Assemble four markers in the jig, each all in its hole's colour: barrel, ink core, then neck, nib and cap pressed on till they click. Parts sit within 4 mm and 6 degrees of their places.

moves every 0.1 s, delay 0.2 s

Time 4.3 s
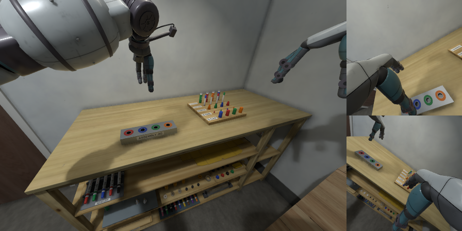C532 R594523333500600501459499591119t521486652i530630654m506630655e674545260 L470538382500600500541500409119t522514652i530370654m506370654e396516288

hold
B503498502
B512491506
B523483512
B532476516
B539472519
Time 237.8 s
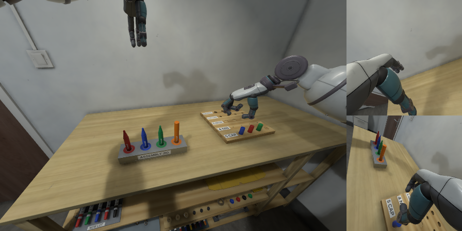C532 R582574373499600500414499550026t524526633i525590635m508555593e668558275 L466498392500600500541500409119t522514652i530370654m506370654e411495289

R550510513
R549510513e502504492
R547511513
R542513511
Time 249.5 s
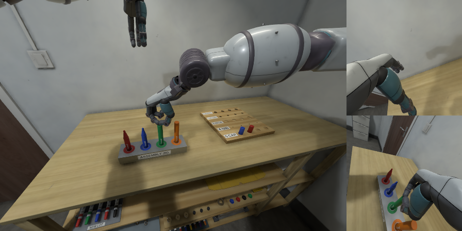C532 R487569350499600501414499550000t524548632i529563633m509554590e624502325 L466498392500600500541500409119t522514652i530370654m506370654e411495289

Rm500500496
Ri500496500m500500496
hold
Rm500500496
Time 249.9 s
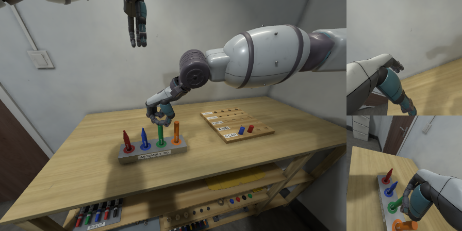C532 R487569350499600500414499550000t524548631i528563632m509555585e624502325 L466498392500600500541500409119t522514652i530370654m506370654e410495290

R501510501m500500497
R501499501t501499501i500503502m500500501
R503486501t500488504i497517503e503498497
R511478503t500481502i497524502m500500509e511501492
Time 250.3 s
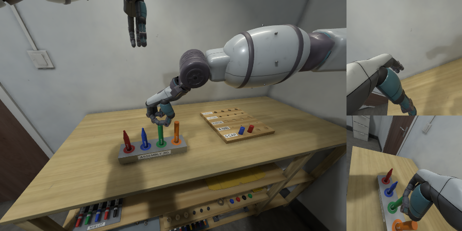C532 R487568350500600500414500550000t524547632i528565634m509554584e624501324 L466498392500600500541500409119t522514652i530370654m506370654e411495289

R523478505t500482502i497521501e521506486
R537488508t500488501i499512500m500500506e532518481
R547499512t500495499e538530478
R552508514
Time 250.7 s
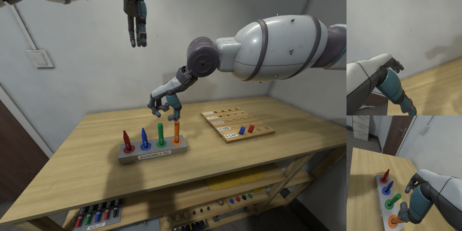C532 R497561352500600500414500550023t524528635i525589636m509554592e633505319 L466498392500600500541500409119t522514652i530370654m506370654e411495289

R552510514
R551510512
R551509512
R552509513
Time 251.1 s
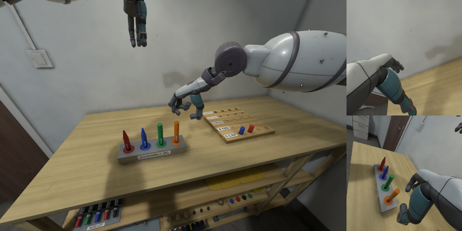C532 R522565358499600500414499550025t524526633i525590635m509554592e650521306 L466498392500600500541500409119t522514652i530370654m506370654e411495289

R552510513
R552511513
R552510514
R552509513
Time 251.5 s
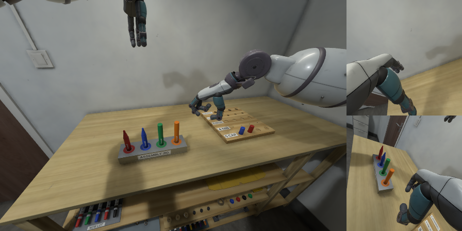C532 R542569363499600500414499550026t524526633i525590635m509554592e660537293 L466498392500600500541500409119t522514652i530370654m506370654e410495289

R551509513
R551509513e510524477
R552509514
R552510514
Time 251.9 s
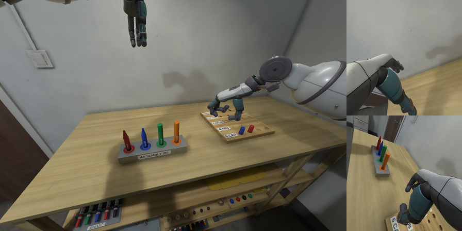C532 R564573368499600500414499550026t524526633i525590635m509554592e666551282 L466498392500600500541500409119t522514652i530370654m506370654e410495289

R552509514
R552509514
R551510513
R548511513e502509490
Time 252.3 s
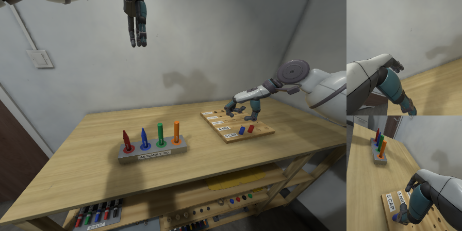C532 R587577374499600500414499550026t524526633i525590635m509554592e668560274 L466498392500600500541500409119t522514652i530370654m506370654e411495289

R543513511e502505491
R530515508
R515516504
R505512502
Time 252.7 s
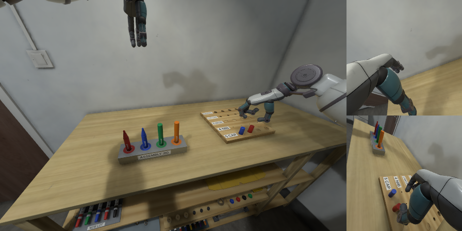C532 R605583378499600500414499550026t524526633i525590635m509554592e669564270 L466498392500600500541500409119t522514652i530370654m506370654e410495289

R501507501
hold
R500501500
hold
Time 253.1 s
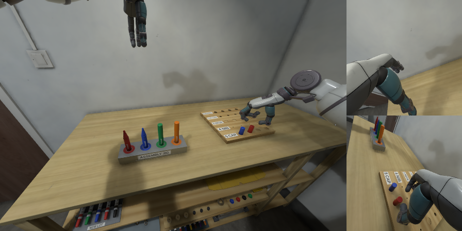C532 R606587379500600500414500550026t524526633i525590635m509554592e669565269 L466498392500600500541500409119t522514652i530370654m506370654e410495289

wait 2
R499502499t500503500i500496500
R499505497t500505500i500495500
R499508496i500495500
R499511497t500503500i501495500
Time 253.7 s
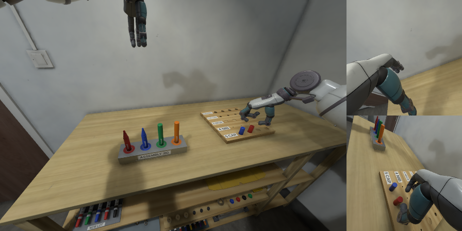C532 R606588378500600500414500551020t524530633i525586635m509554592e669565268 L466498392500600500541500409119t522514652i530370654m506370654e411495289

R499512498t500502500i501495500
R499512498t500502500i501495500
R499509499t500502500i500495500
R500507500t500503500i500495500
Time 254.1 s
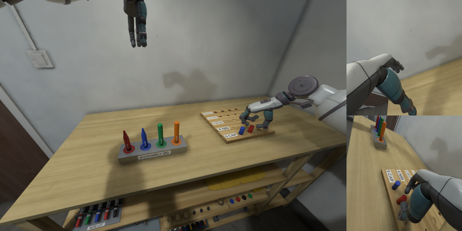C532 R606593377500600500414500550015t524532633i526581635m509554592e669567266 L466498392500600500541500409119t522514652i530370654m506370654e411495289

Rt500503500i501495500
R500502500t500504500i501495500
Rt500504500i501495500
Rt500500499i500499499
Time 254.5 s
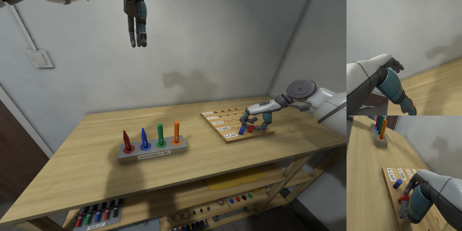C532 R606595377500600500414500551008t524536633i527575636m509554592e669568266 L466498392500600500541500409119t522514652i530370654m506370654e411495289

Rt500501498i500498498m500500499
Rt500503498i500497498m500499496
hold
Rt501504499i501496499m500500496
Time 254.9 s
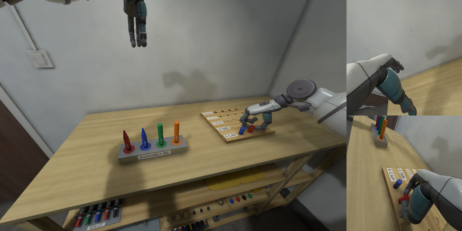C532 R605595377500600500414500551007t524537633i527574635m509554590e669568266 L466498392500600500541500409119t522514652i530370654m506370654e411495289

Rm500500496
Ri501495498m500500496
R501499500t500504499m500500496
R500494500
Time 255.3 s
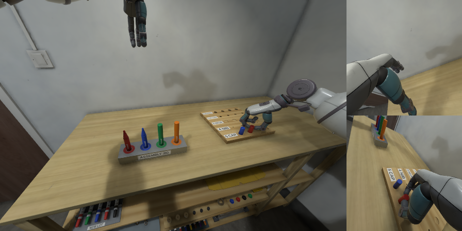C532 R606595377500600500414500550006t525537633i527573635m509554585e669568266 L466498392500600500541500409119t522514652i530370654m506370654e411495289

R499487500m500500496
R495477499
R488468498
R476464495m500501498
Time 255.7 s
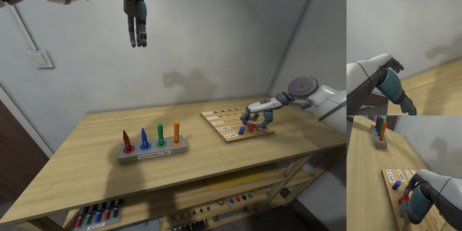C532 R605589377500600500414500551006t524537633i527573635m509554581e669567267 L466498392500600500541500409119t522514652i530370654m506370654e410495289

R465466493
R457472491e498479516
R452479490
R450486489
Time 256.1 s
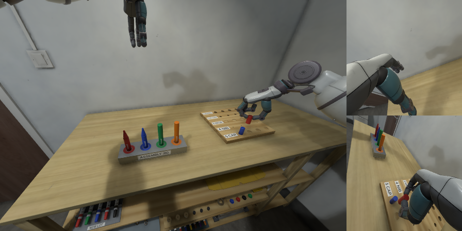C532 R588574374501600500414501551007t524537633i527573635m509555579e668560273 L466498392500600499542500409119t522514652i530370654m506370654e411495289

R450488489
R450489489
R449490489
R449490490
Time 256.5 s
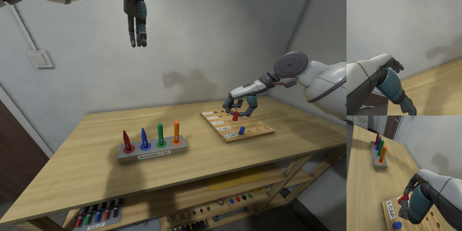C532 R569569369501600500414501551007t524537633i527573635m509555579e666551282 L466498392500600500541500409119t522514652i530370654m506370654e411495289

R449490490
R449490489
R449490489
R450490489
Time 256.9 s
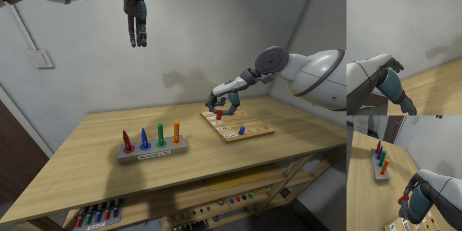C532 R547565365501600500414501551007t524537633i527573635m509555579e661538292 L466498392500600500542500409119t522514652i530370654m506370654e411495289

R450490489e478468527
R449489490e475468528
R449490490
R449489490
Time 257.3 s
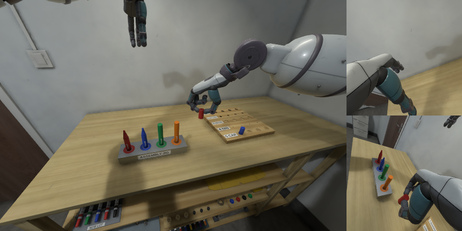C532 R525560360501600500414501551007t524537633i527573635m509555579e651523304 L466498392500600499542500409119t522514652i530370654m506370654e411495289

R449489489
R449489490
R449489490e460469524
R450489490
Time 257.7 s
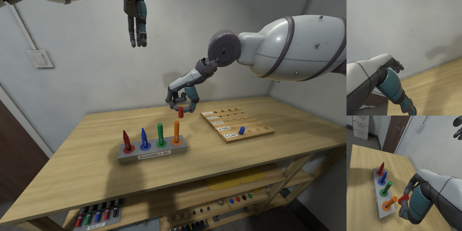C532 R503556356501600500414501550007t524537633i527573635m509555579e637506316 L466498392500600499542500409119t522514652i530370654m506370654e411495289

R450490490
R449489490
R449490489e454474516
R449493489e453478515
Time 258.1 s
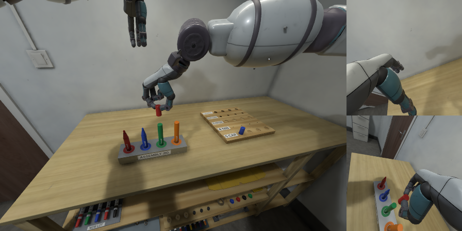C532 R481551351501600500414501550007t524537633i527573635m509555579e617492324 L466498392500600499541500409119t522514652i530370654m506370654e411495289

R451499490e453480513
R457508491e458485511
R467517493e467494510
R482521496
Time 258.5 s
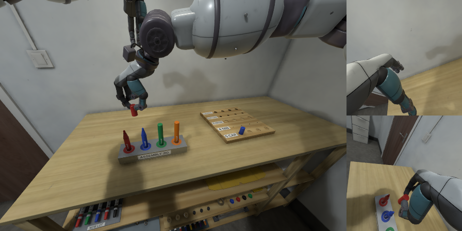C532 R458552346501600500414501550007t524537633i527573635m509555579e597483330 L466498392500600500542500409119t522514652i530370654m506370654e411494289

R494520499
R501513500
R501508500
hold
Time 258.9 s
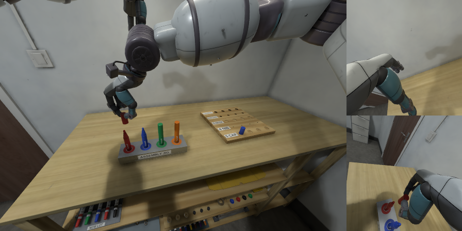C532 R454558346500600500414500550007t524537633i527573635m509555579e591484333 L466498392500600500541500409119t522514652i530370654m506370654e411494289

hold
hold
hold
hold
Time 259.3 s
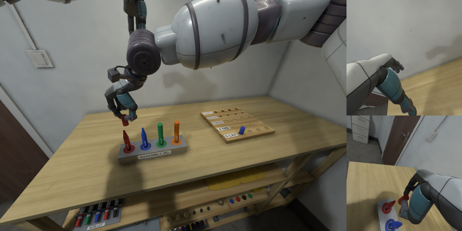C532 R454559346500600500414500550007t524537633i527573635m509555579e591484333 L466498392500600500541500409119t522514652i530370654m506370654e411494289

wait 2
R499502497
R498503494
R497504492
R497505492
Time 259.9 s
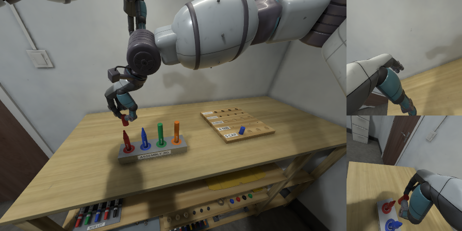C532 R454560344500600500414500550007t524537633i527573635m509555579e591484333 L466498392500600500541500409119t522514652i530370654m506370654e411494289

R497505494
R498505497
R499505499
R500507499
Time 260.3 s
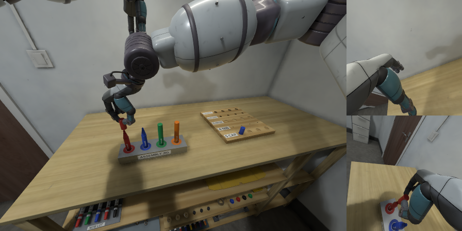C532 R453562342500600500414500550007t524537633i527573635m509555579e589483333 L466498392500600500541500409119t522514652i530370654m506370654e411494289

R500509500
R500511500
R500513500
R501514501e499508505
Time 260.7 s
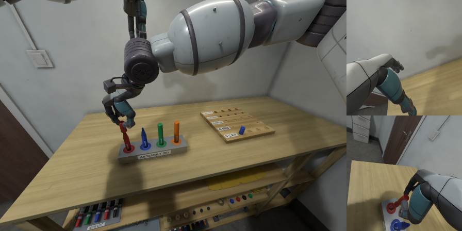C532 R453566342500600500414500550007t524537633i527573635m509555579e588484334 L466498392500600500541500409119t522514652i530370654m506370654e411494289

R501513501
R500510500
R500505500
hold
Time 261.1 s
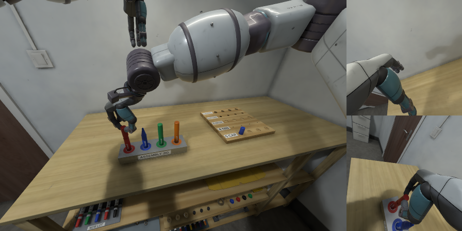C532 R453571342500600500414500550007t524537633i527573635m509555579e588487336 L466498392500600500541500409119t522514652i530370654m506370654e411495289

R500500500
hold
Rt501503499i500497499m500501500
R500501500t500501500i500499500
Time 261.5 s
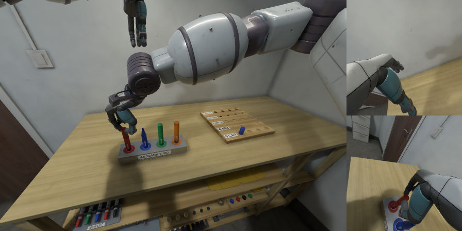C532 R453572342500600500414500550007t524537633i527573635m509555579e588487336 L466498392500600500541500409119t522514652i530370654m506370654e411495289

R500502500t500499500i500501500m500499500
Rm500499500
Rt500499500
Rt500499500i500501500
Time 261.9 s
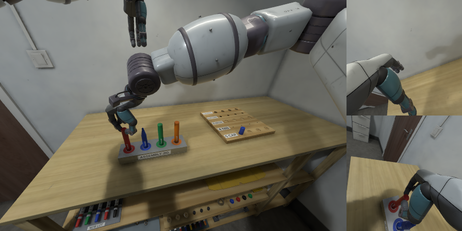C532 R453572342500600500414500550009t524535633i527575635m509555579e587488336 L466498392500600500541500409119t522514652i530370654m506370654e411495289

R500500500t500496500i500503500
R500495500t500493501i499509500m500500504
R500489500t500496500m500500507
R500491500t500500499i499505500m500501509
Rt500503500m500500508
R500500500t500503500m499500506
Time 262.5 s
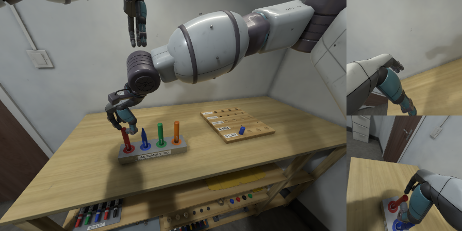C532 R453569342500600500414500550018t524530633i526583635m509554584e588486335 L466498392500600500541500409119t522514652i530370654m506370654e411495289

hold
Ri500498500m500500502
R500496500t500504500i500495500
R500492500m500500501
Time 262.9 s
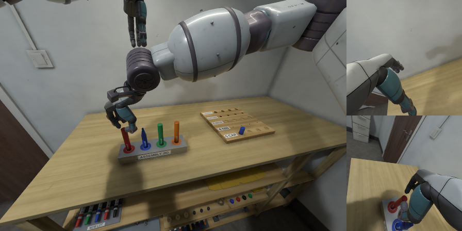C532 R453569342500600500414500550016t524533633i526584635m508554592e588486335 L466498392500600500541500409119t522514652i530370654m506370654e411495289

R500491500i501495500
R500494500t500502500i501495500
R500496501t500502500i501495500
Rt500502500i500495500
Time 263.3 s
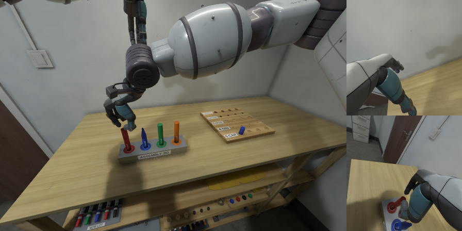C532 R453566342500600500414500550009t524537633i526578636m508554593e588485334 L466498392500600500541500409119t522514652i530370654m506370654e411495289

R500499500t500503500i500495500
Rt500504500i500495500
R500502500t500504500i501495500
R500504500t500504500i501495500
